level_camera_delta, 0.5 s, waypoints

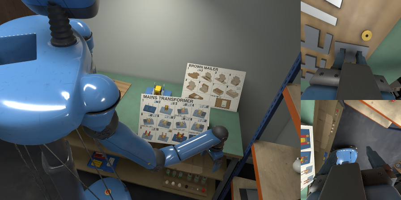R 344 955 628, 0 100 0, 38 0 -93, 94. L -399 1056 1256, 0 100 0, -10 0 -100, 38. Base. Camera 1936, 3 65 76, 100 -4 0

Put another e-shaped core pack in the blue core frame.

L504500500500500500462 B500500500
